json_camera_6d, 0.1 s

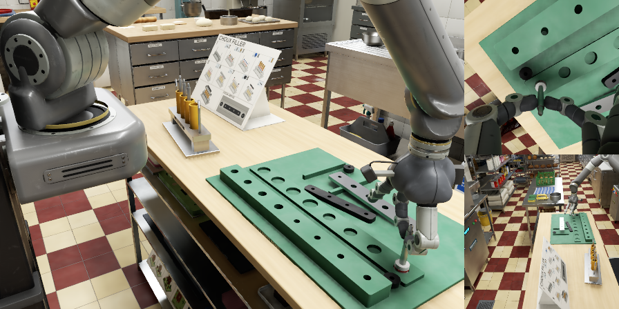R 318 155 722, 0 90 43, 5 -43 90, 8, tips 0 -19 159, 30 125 157, 0 13 161, -30 124 157. Base. Camera 1375, 0 -90 -44
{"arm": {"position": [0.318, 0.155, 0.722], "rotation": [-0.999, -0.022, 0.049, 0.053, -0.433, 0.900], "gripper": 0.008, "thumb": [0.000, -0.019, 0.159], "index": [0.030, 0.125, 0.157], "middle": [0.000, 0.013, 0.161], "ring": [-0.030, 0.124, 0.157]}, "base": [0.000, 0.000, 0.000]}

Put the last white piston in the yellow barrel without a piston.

{"arm": {"position": [0.318, 0.155, 0.723], "rotation": [-0.999, -0.022, 0.048, 0.053, -0.433, 0.900], "gripper": 0.000, "thumb": [0.000, -0.013, 0.154], "index": [0.030, 0.120, 0.161], "middle": [0.000, 0.003, 0.154], "ring": [-0.030, 0.120, 0.161]}, "base": [0.000, 0.000, 0.001]}
